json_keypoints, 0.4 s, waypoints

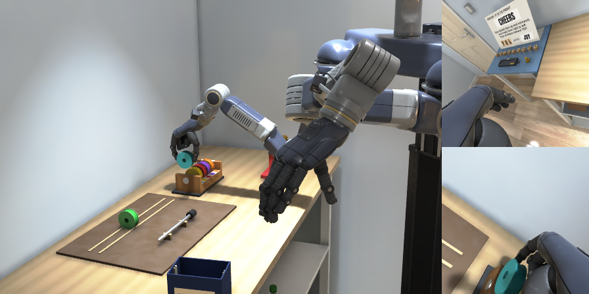R 390 -608 126, 0 0 -100, 68 -73 0, 33, tips 14 14 124, 15 78 125, 6 45 62, -10 42 56, -22 41 51. L 533 360 339, 0 0 -100, -100 0 0, 96, tips 15 12 123, 21 -106 124, 4 -106 125, -13 -107 122, -28 -104 102. Base. Camera 963 1092 682, -37 -89 -28, -92 39 -3
{"right": {"points": [389.2, -607.8, 246.3, 371.8, -588.4, 126.2, 407.8, -627.1, 126.4], "thumb": [14.5, 13.8, 124.3], "index": [14.6, 77.9, 125.3], "middle": [6.1, 45.3, 62.2], "ring": [-10.4, 42.2, 56.0], "little": [-21.8, 41.3, 51.0]}, "left": {"points": [532.9, 359.8, 458.9, 474.6, 360.0, 339.0, 590.6, 360.0, 338.7], "thumb": [15.0, 12.0, 123.1], "index": [21.1, -105.6, 124.2], "middle": [4.0, -106.2, 125.3], "ring": [-12.6, -106.9, 121.5], "little": [-28.2, -104.4, 102.2]}, "base": [0.0, 0.0, 0.000]}

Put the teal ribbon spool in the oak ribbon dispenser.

{"right": {"points": [373.8, -619.7, 238.6, 360.9, -606.7, 118.5, 386.4, -634.0, 118.6], "thumb": [16.3, 32.5, 121.5], "index": [17.2, 59.3, 121.6], "middle": [6.2, 44.4, 63.0], "ring": [-9.8, 41.6, 56.3], "little": [-21.0, 40.3, 51.8]}, "left": {"points": [532.7, 359.9, 459.1, 474.6, 360.0, 339.1, 590.6, 360.0, 339.0]}, "base": [0.0, -0.1, 0.000]}
